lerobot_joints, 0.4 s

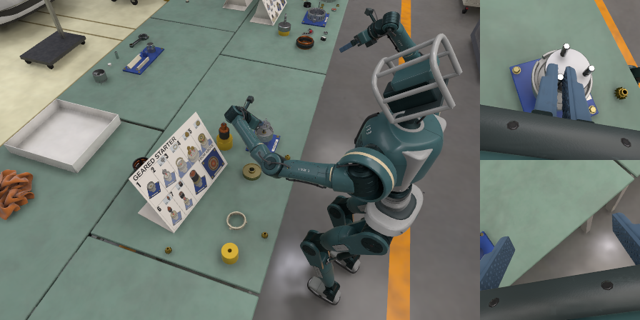R joints 80 73 -30 119 -102 108 43, 421 -384 424, 66 -10 -74, -16 -99 -1, 110. L joints 68 14 -51 46 -81 86 -76, 595 37 152, -13 -75 -65, -99 17 1, 7. Torso joints 387. Base. Camera -52 955 1171, 42 -50 -75, -77 -64 0
{"right_j1.pos": 79.9, "right_j2.pos": 73.3, "right_j3.pos": -29.8, "right_j4.pos": 118.8, "right_j5.pos": -102.1, "right_j6.pos": 108.0, "right_j7.pos": 43.0, "right_grip.pos": 100, "left_j1.pos": 68.5, "left_j2.pos": 14.0, "left_j3.pos": -50.5, "left_j4.pos": 45.8, "left_j5.pos": -80.7, "left_j6.pos": 85.9, "left_j7.pos": -76.3, "left_grip.pos": 7, "t1.pos": 386.9, "forward.pos": 0.0, "left.pos": 0.0, "turn_left.pos": 0.0}

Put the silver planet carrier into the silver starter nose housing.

{"right_j1.pos": 79.9, "right_j2.pos": 73.3, "right_j3.pos": -29.7, "right_j4.pos": 118.8, "right_j5.pos": -102.1, "right_j6.pos": 108.0, "right_j7.pos": 43.0, "right_grip.pos": 100, "left_j1.pos": 67.8, "left_j2.pos": 13.7, "left_j3.pos": -50.7, "left_j4.pos": 44.9, "left_j5.pos": -80.8, "left_j6.pos": 85.3, "left_j7.pos": -77.5, "left_grip.pos": 0, "t1.pos": 387.0, "forward.pos": 0.0, "left.pos": -0.1, "turn_left.pos": 0.0}
